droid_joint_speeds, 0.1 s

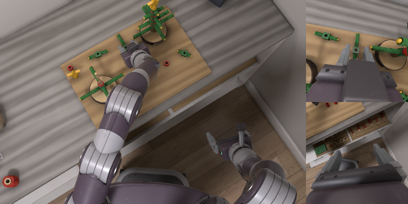R joints 30 -9 43 137 118 31 13, 332 -228 971, 56 21 -80, 35 -94 0, 94. L joints -18 63 9 73 92 -36 -51, 658 134 873, 60 43 -68, 57 -82 -1, 41. Torso joints 719. Base. Camera 148 8 2163, 22 1 -97, 7 -100 1

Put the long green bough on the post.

[0.00, 0.00, 0.00, 0.00, 0.00, 0.00, 0.00, 0.00, 0.03, 0.13, 0.01, -0.12, -0.08, 0.00, 0.06, 0.56, 0.000, 0.000, 0.000, 0.00]
